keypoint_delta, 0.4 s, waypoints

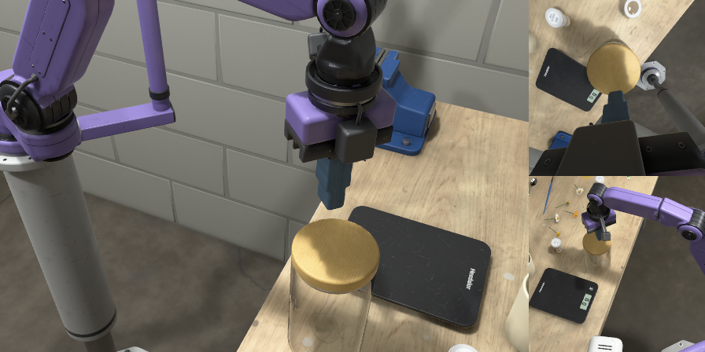R 72 414 452, 0 100 0, -94 0 -35, 0. Camera 664, 0 65 76, 100 0 0

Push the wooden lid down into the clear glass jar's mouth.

R507515482505499500496499497
